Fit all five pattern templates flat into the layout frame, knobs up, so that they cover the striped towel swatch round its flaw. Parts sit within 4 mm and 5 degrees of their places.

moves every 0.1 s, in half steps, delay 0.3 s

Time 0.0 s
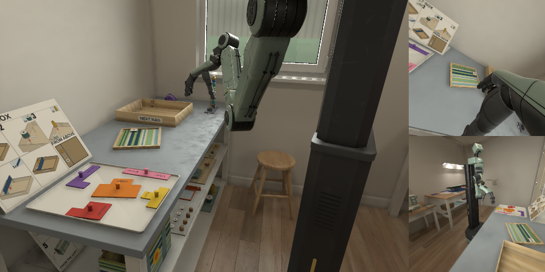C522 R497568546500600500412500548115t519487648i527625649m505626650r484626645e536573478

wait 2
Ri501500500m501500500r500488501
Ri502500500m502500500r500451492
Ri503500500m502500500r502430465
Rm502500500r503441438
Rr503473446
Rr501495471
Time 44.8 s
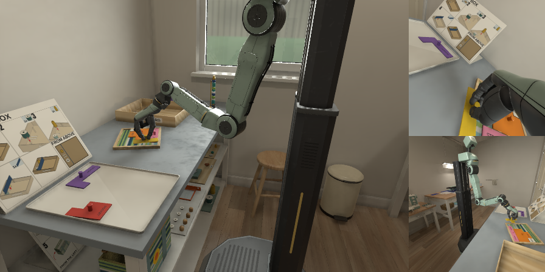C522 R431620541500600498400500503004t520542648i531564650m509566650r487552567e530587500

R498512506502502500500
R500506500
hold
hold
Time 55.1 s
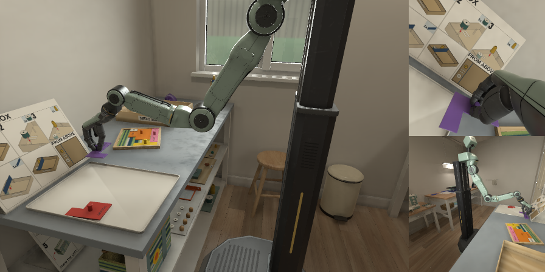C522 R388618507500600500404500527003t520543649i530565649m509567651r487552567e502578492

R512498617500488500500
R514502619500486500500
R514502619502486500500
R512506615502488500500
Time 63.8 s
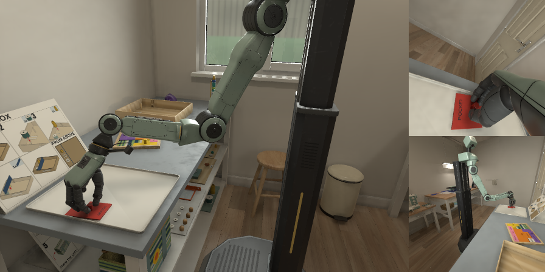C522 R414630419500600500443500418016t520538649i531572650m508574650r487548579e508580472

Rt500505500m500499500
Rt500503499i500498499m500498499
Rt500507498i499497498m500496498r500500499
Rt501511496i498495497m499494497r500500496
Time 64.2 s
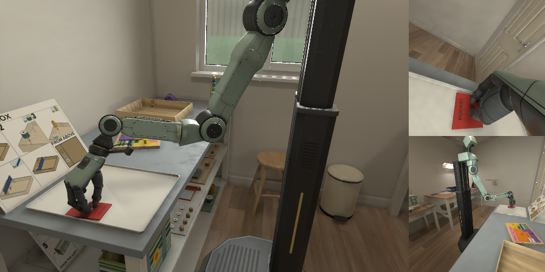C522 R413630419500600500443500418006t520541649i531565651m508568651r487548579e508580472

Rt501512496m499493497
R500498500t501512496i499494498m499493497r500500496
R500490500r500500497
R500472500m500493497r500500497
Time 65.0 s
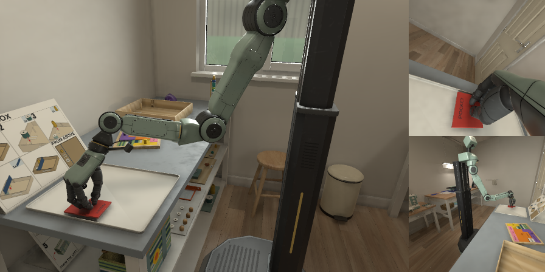C522 R414628419500600500443500418002t520544648i531563650m508567650r487548573e508580472

Rr500501497
hold
hold
R500500506500502500500r500502499
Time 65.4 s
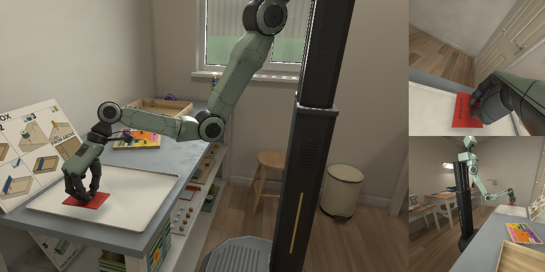C522 R414620419500600500443500418002t520543648i531563650m508567650r487549570e507580472

R499498512500506500500
R498496528500516500500
R499494548500530500500
R497494570500542500500
R496494586500552500500
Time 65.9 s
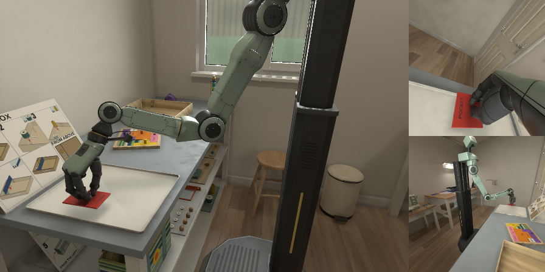C522 R413620420500600500442500418002t520543648i531563650m508567650r487551567e508580472

R496494596500558500500
R495496598502560500500
R493498598502560500500
R493500598502560500500
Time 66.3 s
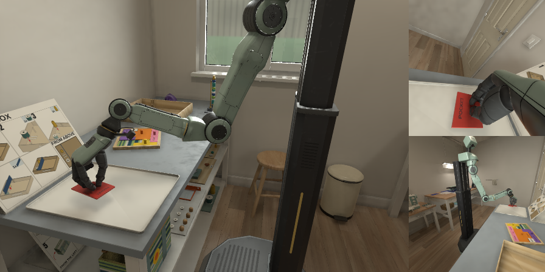C522 R413618432500600499423500436002t520543648i531563650m508567650r487552567e515583477

R495500600502562500500
R495500600502562500500
R495500598502560500500
R495500598502560500500
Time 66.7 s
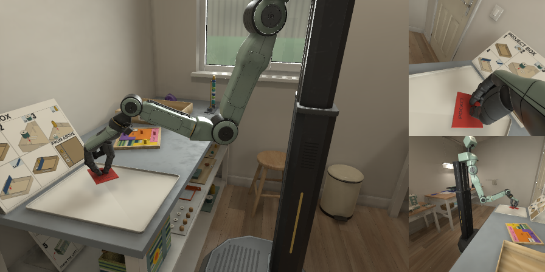C522 R411618457500600499402500482002t520543648i531563650m508567650r487552567e521586480

R493500598502560500500
R493500600502562500500
R493500600502562498500
R493500600502560498500
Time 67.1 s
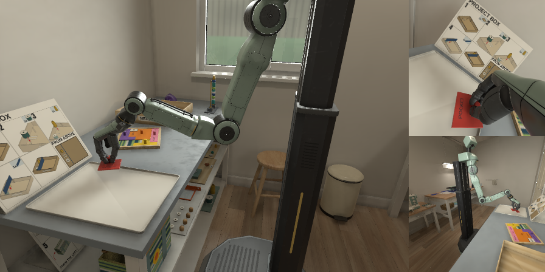C522 R410618478499600499404500528002t520543648i531563650m508567650r487552567e523586483

R493500598502560500500
R495500598502562500500
R495500600502562500500
R493498600502560500500
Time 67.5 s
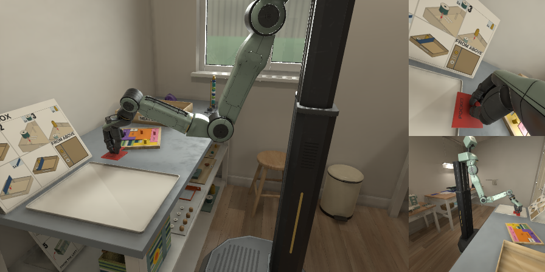C522 R409618500499600499427500568002t520543648i531563650m508567650r487552567e517585485

R493500598502560498500
R493500598502562498500
R494506596502560498500
R494512592502556500500
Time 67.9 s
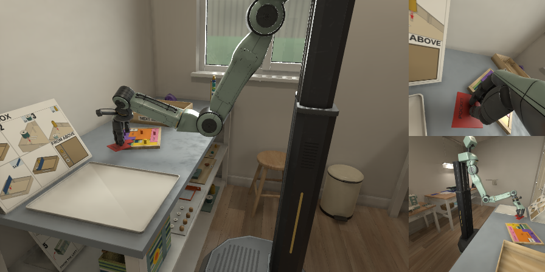C522 R408618522498600499465500594002t520543648i531563650m508567650r487552567e507581489

R497520576502546500500
R498526556502534498500
R498526532502520500500
R499520516502510500500
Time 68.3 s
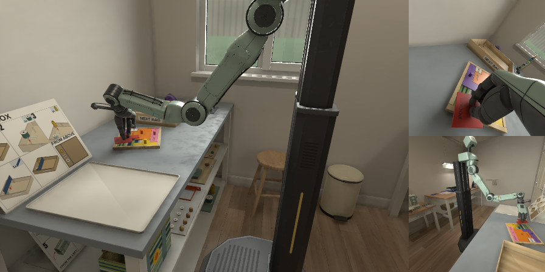C522 R406620543499600500509500600002t520543648i531563650m508567650r487552567e493572496

R500514504500504500500
hold
R500502500
hold
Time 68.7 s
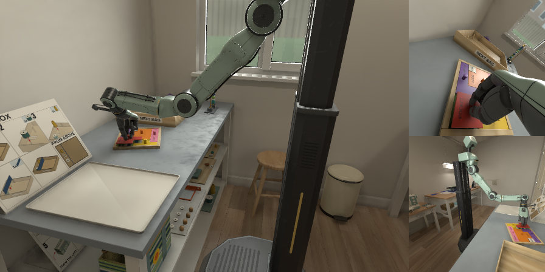C522 R406625552499600501527499596002t520543648i531563650m508567650r487552567e486566500

hold
hold
R500502500500498502500
R500504502498496502500
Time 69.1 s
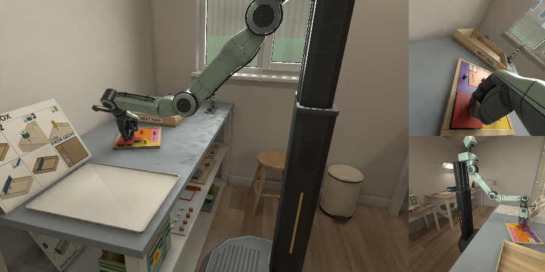C522 R406626552499600501527499596002t520543648i531563650m508567650r487552567e486566501

R500508502
R500508500
R500508498
R500508498
R500508500
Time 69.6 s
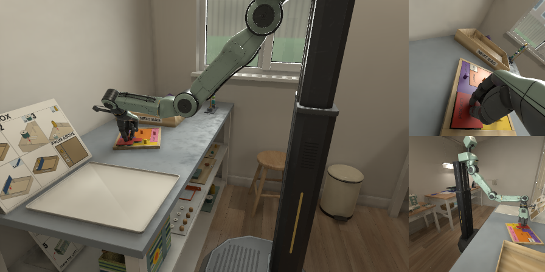C522 R406627552498600500526501597002t520543648i531563650m508567650r487552567e487566501

hold
R500502500
hold
hold
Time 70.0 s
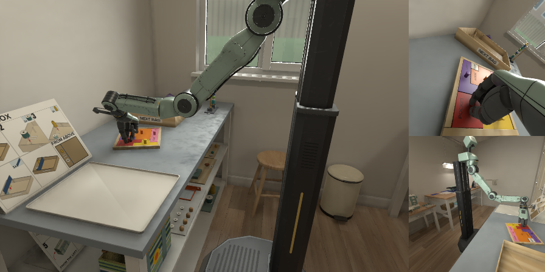C522 R406629552498600500526500597002t520543648i531563650m508567650r487552567e487566501

Rt500509497i499497499m500494497
Rt500503499i500499500m500498499
Rt500499500i500501500m500501500
hold
Rt500499500i500501500m500501500
Rt500499500i500501500m500501500
Rt500497500i500503500m500503500
Rt500494500i501510500m500507500r500498503
Rt500493500i500512500m500508500r500497507
Rt499494500i500511499r500497508
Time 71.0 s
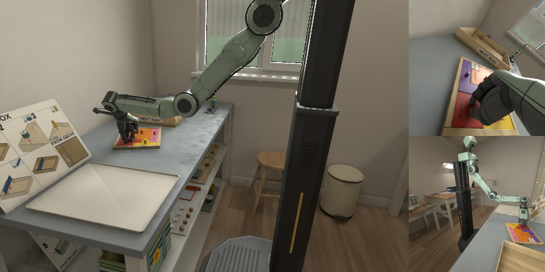C522 R406629552498600500526500597006t520541649i531565650m508569650r487552567e487566501

Rt499495500i498508499m500504500r500499507
R500496500t499493500i499504500m500506500r500500505
R500490500t500492500m500508500r500500504
R500472500t500497500i500500501m500503500
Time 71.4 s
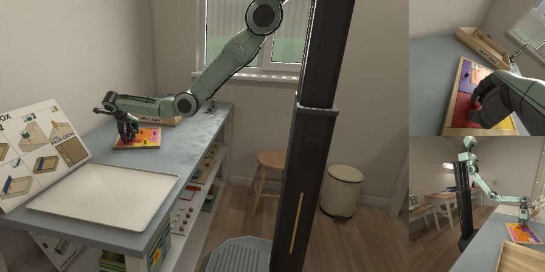C522 R406629552498600500526501597023t520535648i531577649m508576650r487549575e487566501

R502452500500498500500t500502500m500499500
R506428498500492500500t500504500m500497500
R514416495500486500500t500499500i500505500m500503500
R523416489500476500500t500494500i500508500m500507500
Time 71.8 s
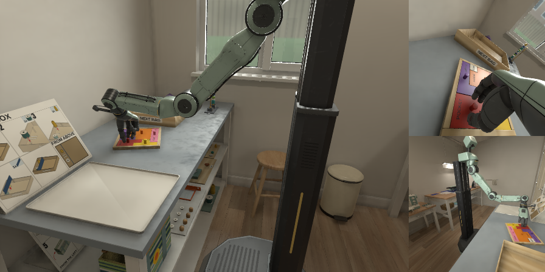C522 R406625552498600500525501597034t519528648i531580650m508583650r487549580e487567501

R531424486500468500500t500490500i500511500m500510500
R535430484500464498500t500489500i500511500m500511500
R539436485500460498500t500492500i500508500
R543442483500454500500
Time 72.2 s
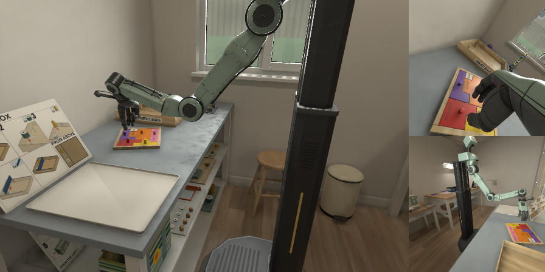C522 R409609550497600500515500599037t519528648i530584650m508584650r487549580e492570500

R547452479498450500500
R552464477498446498500
R545478481500450498500
R537492484500460500500
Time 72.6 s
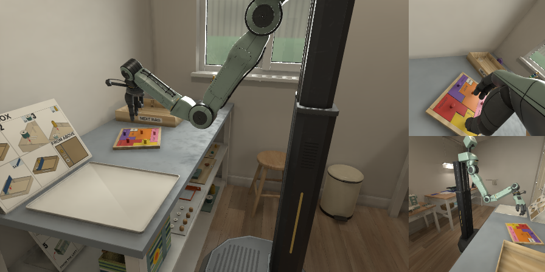C522 R417595547497600500484500599058t519518648i531595650m508595650r487549580e502577498

R523500489500474500500
R512502495498486498500
R504500498
hold
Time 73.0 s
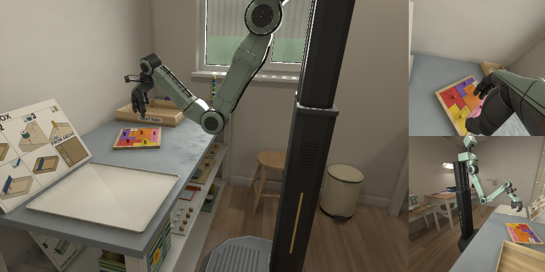C522 R427589542498600499450500586059t519517648i531595650m508595650r487549580e513583497

R500500500500500500500
hold
hold
hold
hold
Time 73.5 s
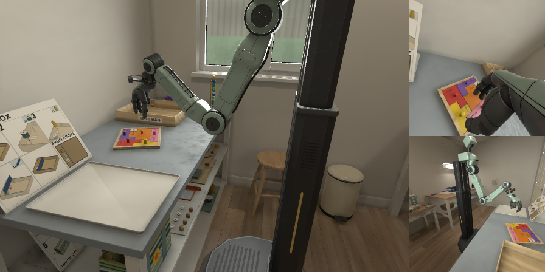C522 R429589542499600498444501583059t519517648i531595650m508595650r487549580e515583497

hold
hold
hold
hold
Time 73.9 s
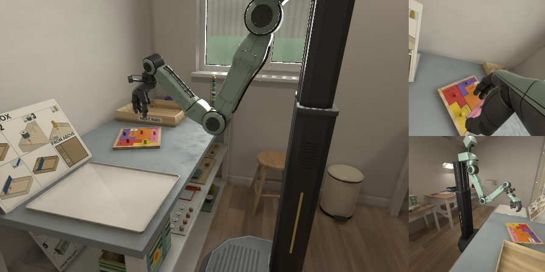C522 R429589542499600498444501583059t519517648i531595650m508595650r487549580e515583497

hold
hold
hold
hold
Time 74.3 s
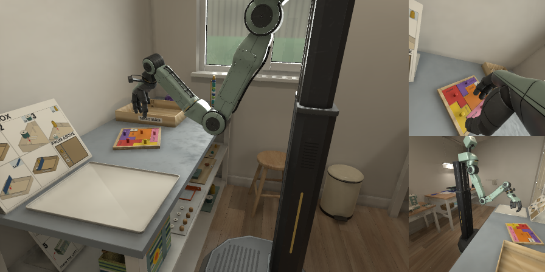C522 R429589542499600498444501583059t519517648i531595650m508595650r487549580e515583497

done
